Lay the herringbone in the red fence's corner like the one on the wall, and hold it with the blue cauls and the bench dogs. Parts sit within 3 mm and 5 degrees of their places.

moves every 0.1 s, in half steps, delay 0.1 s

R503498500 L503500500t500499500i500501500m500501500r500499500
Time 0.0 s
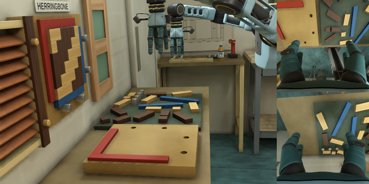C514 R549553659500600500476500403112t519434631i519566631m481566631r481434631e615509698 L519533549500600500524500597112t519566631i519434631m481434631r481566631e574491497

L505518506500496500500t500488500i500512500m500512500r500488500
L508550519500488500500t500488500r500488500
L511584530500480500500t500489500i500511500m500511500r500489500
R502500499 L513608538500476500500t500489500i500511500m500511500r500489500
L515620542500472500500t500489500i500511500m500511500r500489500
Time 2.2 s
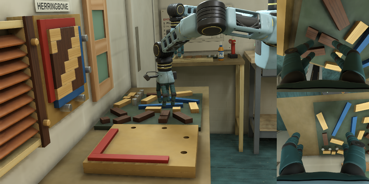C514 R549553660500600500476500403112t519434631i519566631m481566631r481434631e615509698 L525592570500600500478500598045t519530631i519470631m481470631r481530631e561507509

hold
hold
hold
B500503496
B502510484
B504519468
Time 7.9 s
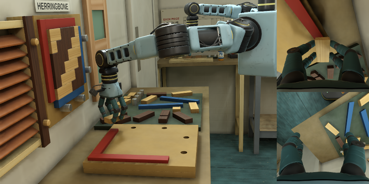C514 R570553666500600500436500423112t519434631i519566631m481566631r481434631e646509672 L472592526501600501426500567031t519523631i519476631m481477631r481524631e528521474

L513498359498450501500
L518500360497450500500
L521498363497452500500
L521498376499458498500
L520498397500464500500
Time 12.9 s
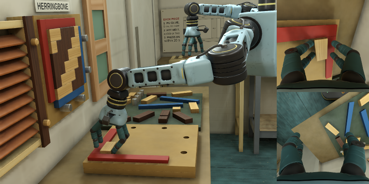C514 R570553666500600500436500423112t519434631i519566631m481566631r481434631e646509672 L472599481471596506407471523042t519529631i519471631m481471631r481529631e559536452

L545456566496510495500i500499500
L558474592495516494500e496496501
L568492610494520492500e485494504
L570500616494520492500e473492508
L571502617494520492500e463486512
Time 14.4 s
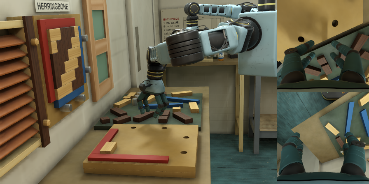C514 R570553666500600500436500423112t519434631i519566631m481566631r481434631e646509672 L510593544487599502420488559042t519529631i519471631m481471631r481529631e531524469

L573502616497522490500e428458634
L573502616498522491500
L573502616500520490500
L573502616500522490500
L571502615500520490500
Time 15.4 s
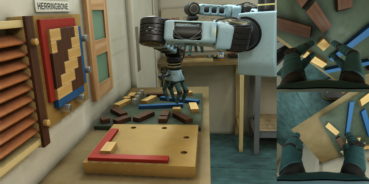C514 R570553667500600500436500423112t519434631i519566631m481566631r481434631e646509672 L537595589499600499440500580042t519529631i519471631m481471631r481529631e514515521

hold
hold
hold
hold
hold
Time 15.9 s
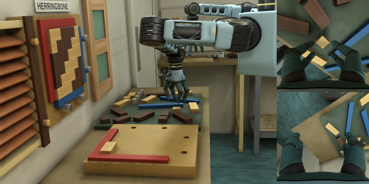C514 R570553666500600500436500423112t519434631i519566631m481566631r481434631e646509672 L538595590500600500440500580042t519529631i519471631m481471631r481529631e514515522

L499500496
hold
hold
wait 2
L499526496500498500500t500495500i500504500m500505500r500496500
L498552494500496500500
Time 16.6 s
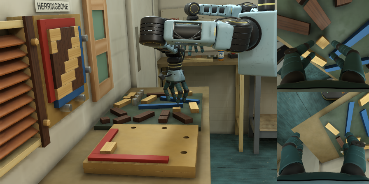C514 R570553666500600500436500423112t519434631i519566631m481566631r481434631e646509672 L538595590500600500440500580042t519529631i519471631m481471631r481529631e514515521

L498566494t500495500i500504500m500505500r500496500
L499560496t500499500i500501500r500498500
L502538496t500496499i500507499m500507498r500493499
Lt500499500i500502500m500503499r500498500
L503504497t500496499i500506499m500507498r500494499
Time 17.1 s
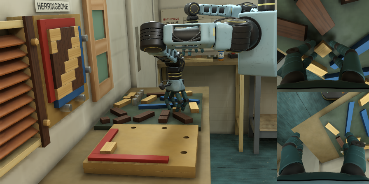C514 R570553666500600500436500423112t519434631i519566631m481566631r481434631e646509672 L537606589500600499439501579031t519523631i519476631m481477631r481524631e514521523

L502500499t500501501i500499501m500497501r500501501
hold
Lm500496501
Lt500495500i500504500m500504500r500495500
Li500505500m500504500
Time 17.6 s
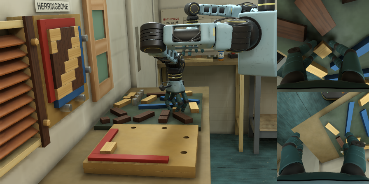C514 R570553666500600500436500423112t519434631i519566631m481566631r481434631e646509672 L538607589500600500439500579029t519522631i519477631m481478631r481522631e514521523

Lt500494500i500505500m500504500r500495500
Lt500496500i500505500m500504500r500495500
Lt500497500i500504500m500504500
L502500499500502500500t500498499i500502499m500502499r500498499
L502480499t500495498i500507497m500506498r500493497
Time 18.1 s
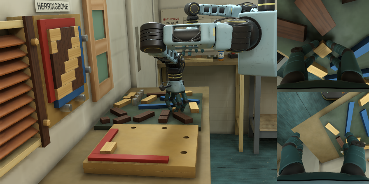C514 R570553666500600500436500423112t519434631i519566631m481566631r481434631e646509672 L538607589500600500439500579016t519516631i519483631m481483631r481516631e514521523

L502446499500500500500t500493497i500511495m500511496r500488495
L496420485501506502500t500492497i500512495m500512495r500488495
L484416461500522500500m500511496
L472436433500536500500i500511496e503468418
L459462407500544500500r500490496e509484393
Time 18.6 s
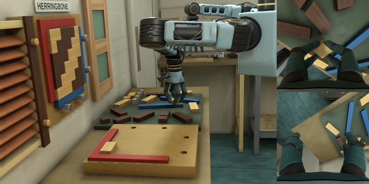C514 R571553667500600500436500423112t519434631i519566631m481566631r481434631e646509672 L536595586500600500445499583013t519514630i519485630m481485630r481514630e514517518

L452484392498548501500
L448496388497548500500
L449500385497548500500
L449502385497548500500
L450500386498548501500
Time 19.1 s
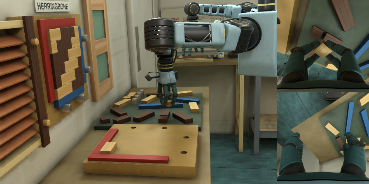C514 R570553666500600500436500423112t519434631i519566631m481566631r481434631e646509672 L525591564500600501476499597013t519514630i519485630m481485630r481514630e518516493

L450500386498548501500
L449500385498548501500
L449500385497548500500
L449500385497548500500
L450502384497548500500
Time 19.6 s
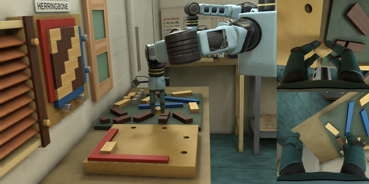C514 R570553666500600500436500423112t519434631i519566631m481566631r481434631e646509672 L514591540500600501511499599013t519514630i519485630m481485630r481514630e532524468

L450502384498548501500e579534442
L450500384498548501500e572534455
L449500385498548501500
L450500386498548501500
L449500385498548501500
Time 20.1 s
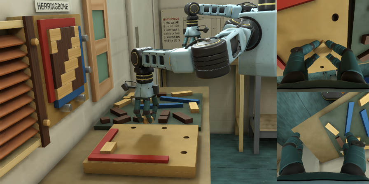C514 R570553666500600500436500423112t519434631i519566631m481566631r481434631e646509672 L503591516500600501545499589013t519514630i519485630m481485630r481514630e549532456

L449500385497548503500e536508484
L450500384497548503500e530510489
L449500385498548501500e518506493
L452498390498546501500e510504497
L455500400498542501500
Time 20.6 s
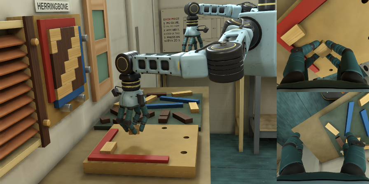C514 R570553666500600500436500423112t519434631i519566631m481566631r481434631e646509672 L492591492500600501573499569013t519514630i519485630m481485630r481514630e557534452

L467498424498532501500
L482498455
L495498481
hold
hold
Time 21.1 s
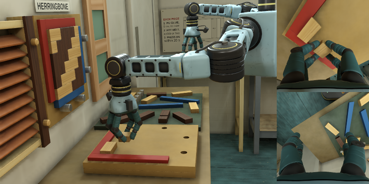C514 R570553666500600500436500423112t519434631i519566631m481566631r481434631e646509672 L486591480500600501583499555013t519514630i519485630m481485630r481514630e558534452

L503498500498500501500
hold
L503502500
L501522502
L501544502497500500500
L501554502
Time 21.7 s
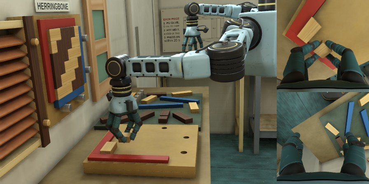C514 R570553666500600500436500423112t519434631i519566631m481566631r481434631e646509672 L486593480500600500583500555013t519514630i519485630m481485630r481514630e558533452

L503552500e491506505
L503532500e497508503
L503514500e498504501
hold
hold
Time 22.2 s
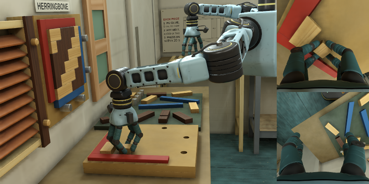C514 R570553666500600500436500423112t519434631i519566631m481566631r481434631e646509672 L486602480500600499584501555013t519514630i519485630m481485630r481514630e556534453

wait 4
L504498502
hold
hold
hold
Lt499495498i501508497m501507497r501493497
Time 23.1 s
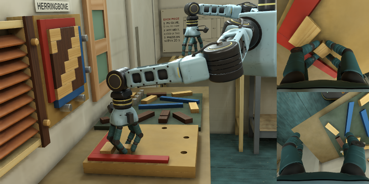C514 R570553666500600500436500423112t519434631i519566631m481566631r481434631e646509672 L486602481500600499583501555013t519514630i519485630m481485630r481514630e556534453

Lt500498499i500503499m500502499r500498499
Lt500501500i500499500m500499500r500501500
L503496500500500503500t500503500i500497500m500497500r500503500
L506494501493500513500t500504500i500497500m500497500r500503500
L506492501486502524500
L507488502479502535500t500501500
L505486503477500539500t500501500m500501500r500501500e537502488
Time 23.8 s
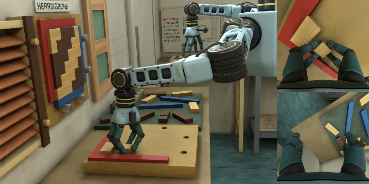C514 R570553666500600500436500423112t519434631i519566631m481566631r481434631e646509672 L486601480491599494583510554021t519518630i519481630m481481630r481518630e559534452

L508488504476500540500t500502500i500499500m500499500r500502500e538506490
L504490502476500537500t500502501m500499501
L488492492483500527500i500499501m500498501r500502501
L471494480i500499501
L463498476t500501500
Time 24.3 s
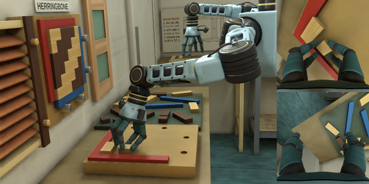C514 R570553666500600500436500423112t519434631i519566631m481566631r481434631e646509672 L485599480467592479577539550024t519520631i519480631m481480631r481520631e566534450

L466498476
L477498485
hold
hold
Lt499499500
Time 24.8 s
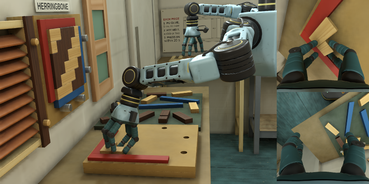C514 R570553666500600500436500423112t519434631i519566631m481566631r481434631e646509672 L479599476467592478577540550026t519522631i519479631m481480631r481522632e563533450

hold
hold
L507498502t500509500i500490500m500490500r500509499
L513494507t500511499r500510499
L522472521r500510499e513508497
L533452538502502499500t500503500r500503500
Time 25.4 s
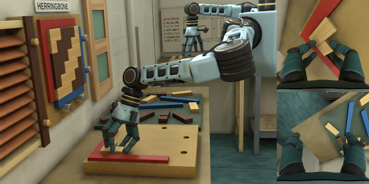C514 R570553666500600500436500423112t519434631i519566631m481566631r481434631e646509672 L480599477466592478577540550040t518529631i519473631m481473631r481528631e563533450

L550456565503504495500t500499500
L564474587504504489500e490500503
L574494602504506486500t500499500r500499500e478496505
L578500609506506485500e466496509
L580504610507508484500e460492511
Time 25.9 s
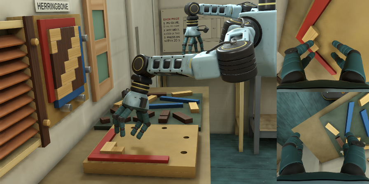C514 R570553666500600500436500423112t519434631i519566631m481566631r481434631e646509672 L490592490469593481579536549045t518531631i519469631m481470631r481531631e563534450

L580504610507506484500e451494516
L582504609507506484500e440490525
L582504611507506484500e431490529
L582504611507508484500
L580504610507508484500
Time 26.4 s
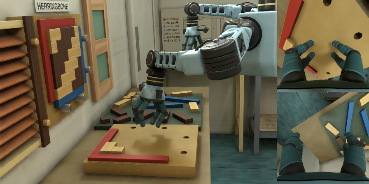C514 R570553666500600500436500423112t519434631i519566631m481566631r481434631e646509672 L506593514479597486585525547045t518531631i519469631m481470631r481531631e553532454

L580504610510508484500
L580504610510508484500
L583504610510508484500
L582504609509506485500
L580504610509506485500e413460609
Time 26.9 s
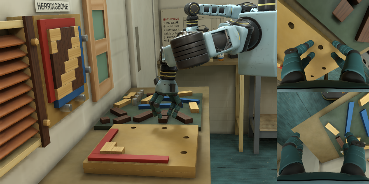C514 R570553666500600500436500423112t519434631i519566631m481566631r481434631e646509672 L523594537488599493589514543045t518531631i519469631m481470631r481531631e534526466

L579504608509506485500e422460617
L572504596509506485500
L562504581507506487500
L543502553
hold
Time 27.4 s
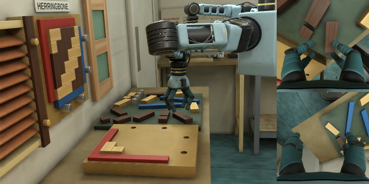C514 R570554666500600500436500423112t519434631i519566631m481566631r481434631e646509672 L538595559497600498592504539045t518531631i519469631m481470631r481531631e519519489

L509500508503500497500
hold
hold
hold
hold
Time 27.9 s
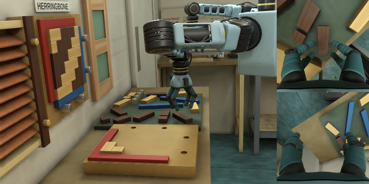C514 R570553666500600500436500423112t519434631i519566631m481566631r481434631e646509672 L541595562500600499592501538045t518531631i519469631m481470631r481531631e518518493

hold
L500500497
hold
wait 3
L503526500
L501550502502500499500
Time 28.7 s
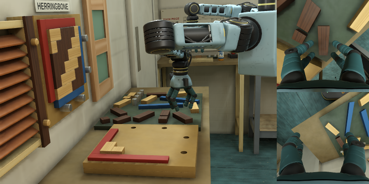C514 R570553666500600500436500423112t519434631i519566631m481566631r481434631e646509672 L541595562500600499592501538045t518531631i519469631m481470631r481531631e518518493

L501564502
L500556500
L502536499
hold
L504504499
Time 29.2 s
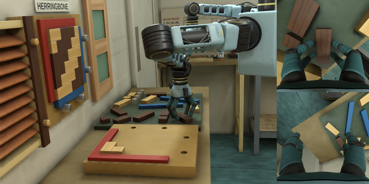C514 R570553666500600500436500423112t519434631i519566631m481566631r481434631e646509672 L540606563500600500592500538045t518531631i519469631m481470631r481531631e517522496

hold
hold
hold
Lt500495500i500505500m500505500r500495500
hold
L502500499500498500500t500495500i500506500m500505500r500495500
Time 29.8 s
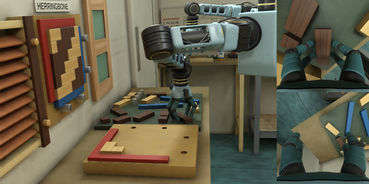C514 R570553666500600500436500423112t519434631i519566631m481566631r481434631e646509672 L541607563500600500592500538043t518529631i519470631m481470631r481530631e516523496

Lt500495500i500505500m500505500r500495500
Lt500498500i500504499r500497500
L502492499t500496499i500508498m500508498r500492498
L502464499t500493498i500513496m500512497r500488497
L498432494t500492498i500513496m500513496r500487496
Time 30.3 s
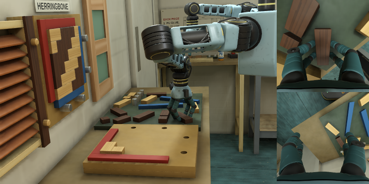C514 R570553666500600500436500423112t519434631i519566631m481566631r481434631e646509672 L541607563500600500592500539033t518524631i519476631m481476631r481525631e516523496

L481416477501490502500
L460422453500476500500
L435448429500466500500
L419474411498462501500
L411492402498462501500
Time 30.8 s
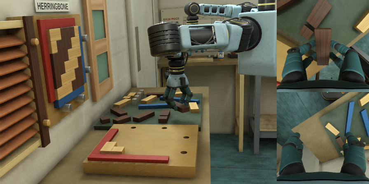C514 R571553666500600500436500423112t519434631i519566631m481566631r481434631e646509672 L535592557500600501587499548031t518524631i519477631m481477631r481524631e522520482

L412500396497462500500
L418500391497462500500
L426500385498462501500e586538428
L434500379498460501500e590538433
L443500374498460501500e590538443
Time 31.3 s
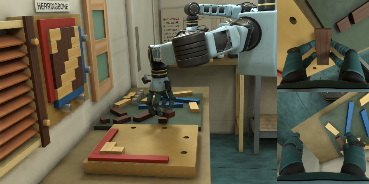C514 R570553666500600500436500423112t519434631i519566631m481566631r481434631e646509672 L516591535500600501571499571031t518524631i519477631m481477631r481524631e539527462

L450500371497462500500e585532455
L456500369498462501500e582530465
L462500369498462501500e579526470
L468500367498462501500e569518478
L472500366497462500500e560514482
